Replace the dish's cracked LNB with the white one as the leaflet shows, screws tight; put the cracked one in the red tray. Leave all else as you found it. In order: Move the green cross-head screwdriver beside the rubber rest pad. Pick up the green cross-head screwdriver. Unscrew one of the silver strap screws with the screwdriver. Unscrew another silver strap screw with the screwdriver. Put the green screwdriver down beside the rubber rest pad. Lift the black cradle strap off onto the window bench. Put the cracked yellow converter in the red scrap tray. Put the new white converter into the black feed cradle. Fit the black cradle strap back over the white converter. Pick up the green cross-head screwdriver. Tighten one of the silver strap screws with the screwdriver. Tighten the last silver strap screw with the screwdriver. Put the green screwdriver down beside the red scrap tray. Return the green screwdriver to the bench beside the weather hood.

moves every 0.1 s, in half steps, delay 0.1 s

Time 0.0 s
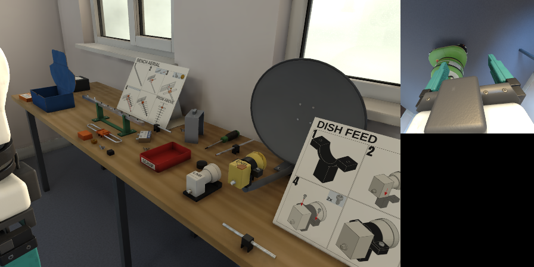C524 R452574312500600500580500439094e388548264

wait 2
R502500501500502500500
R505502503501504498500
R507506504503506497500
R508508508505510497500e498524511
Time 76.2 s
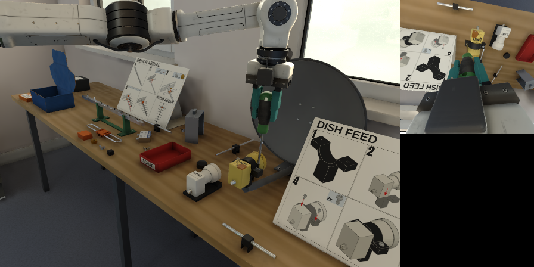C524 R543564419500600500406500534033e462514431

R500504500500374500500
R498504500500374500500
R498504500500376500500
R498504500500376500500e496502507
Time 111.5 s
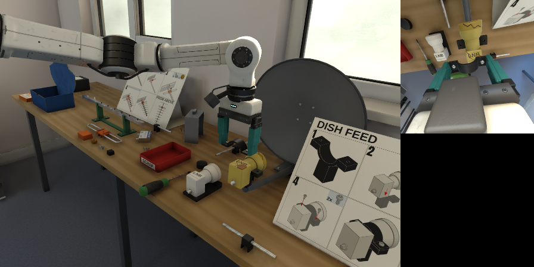C524 R526586423501600501572500431083e450534449

R386512478
R401540481e441552539
R426566485e450552522
R456596490e462556505
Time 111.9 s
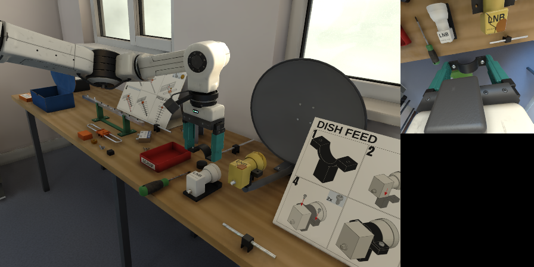C524 R505591418501600501572500431083e437544461

R480618494e469560491
R493626498e477558481
R498622500e480552478
R500608500e485544479
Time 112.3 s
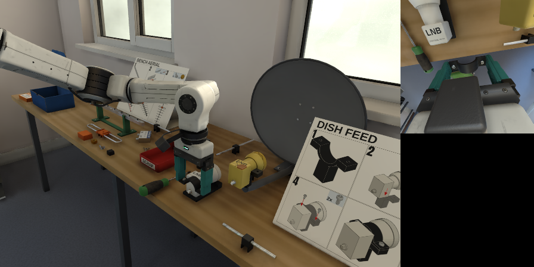C524 R501615417500600500572500431083e430556460

R500588500e489534480
R500560500
R500536500
R500518500
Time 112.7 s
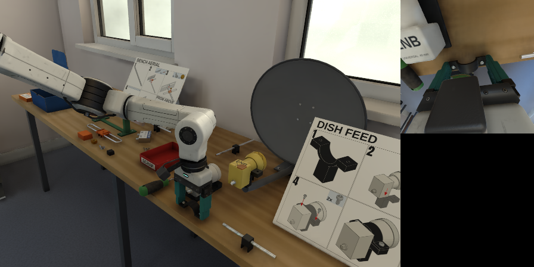C524 R501632417500600500572500431083e428564456

R500510500500500500511
hold
hold
hold
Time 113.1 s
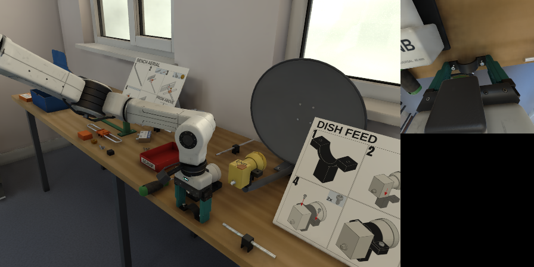C524 R501634418500600500572500431083e428565455

R500500500500500500500
hold
hold
hold
R500470500
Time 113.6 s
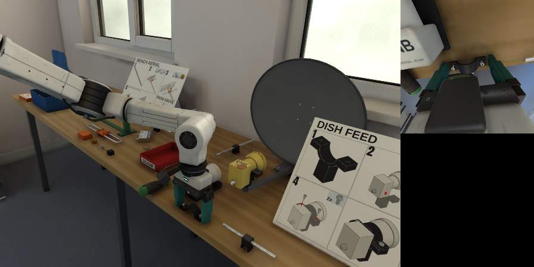C524 R501634417500600500572500431094e428565455

R500436500500500500470
R500404500e510462524
R498386500e515452527
R498370499e519446526
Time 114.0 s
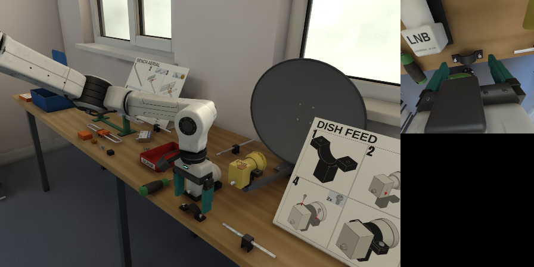C524 R501622418500600500572500431094e428561458

R502366500e524442521
R516376498e533434511
R535394500e544418504
R564424501e556420485
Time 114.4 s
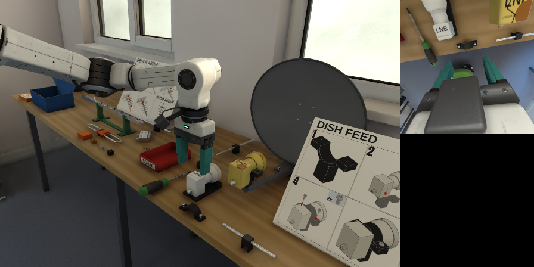C524 R502595418501600500572500431066e433548462

R589452503e563440460
R601478501e566456441
R599494503e559462437
R577500502
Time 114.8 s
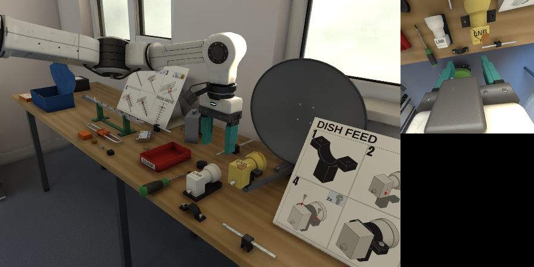C524 R519584418499600500572500431064e446534455

R550502502
R525504502
hold
hold
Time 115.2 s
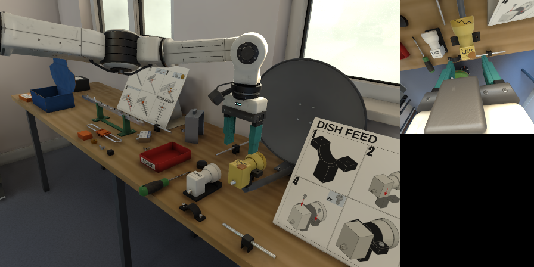C524 R531584418499600500572500431064e453530446

R500500500
R500504500
R500522500
R500546500
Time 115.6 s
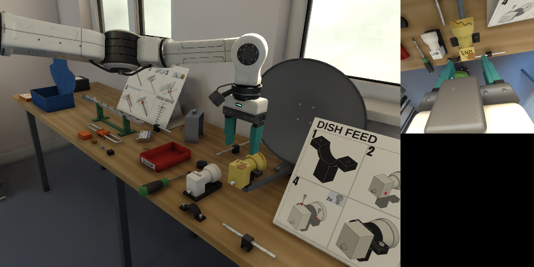C524 R531585419500600500572500431064e453530446

R502566500
R502572501
R500562502
R500548500
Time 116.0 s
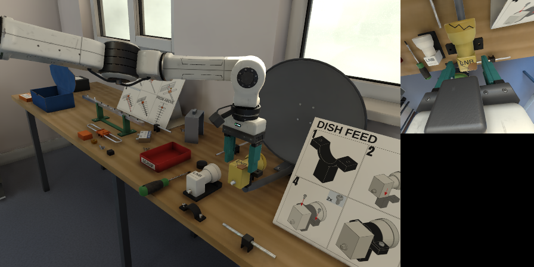C524 R531598419500600500572500431064e453536444

R500532500
R500516500500500498460
R500506500500500498460
R500502500500500500460
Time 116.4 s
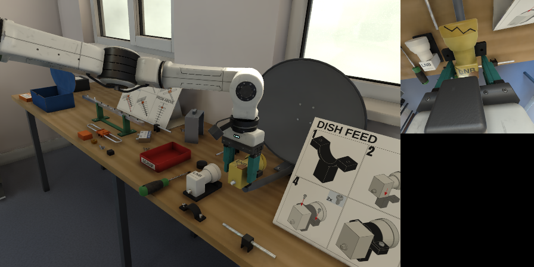C524 R531604419500600500572500431064e452540443

hold
R500498500500500500460
R498498500500500500460
R498498500500500500490
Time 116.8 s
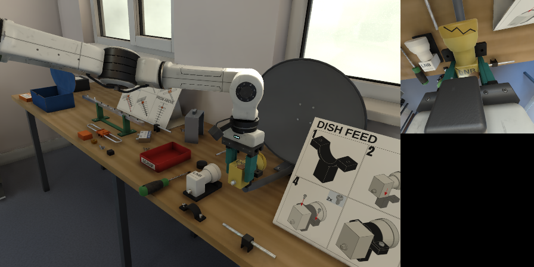C524 R531605419500600500572500431048e452540443

R500498500500500500490
R500498500500500500490
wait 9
R500480498
R498462500e503478512
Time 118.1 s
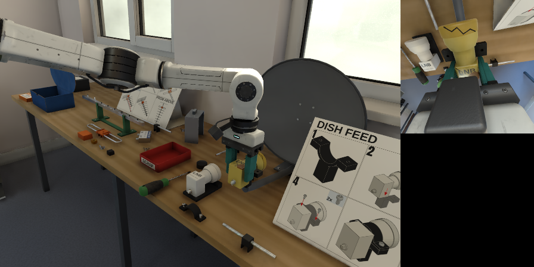C524 R531604419500600500572500431048e452540443

R492444508
R480436521500500502500
R458440539497500503500
R438454560497500503500
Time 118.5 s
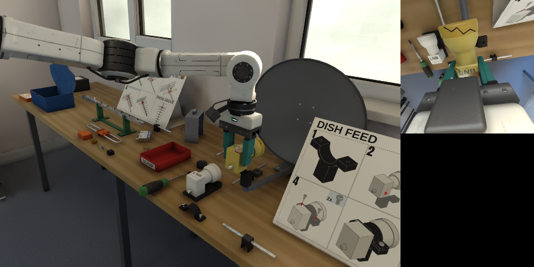C524 R528592422500600500572500431048e451536447

R416476580495500505500e430508585
R402490591496502507500e416514586
R396498599494502508500e405520582
R398500596494502508500e402518573
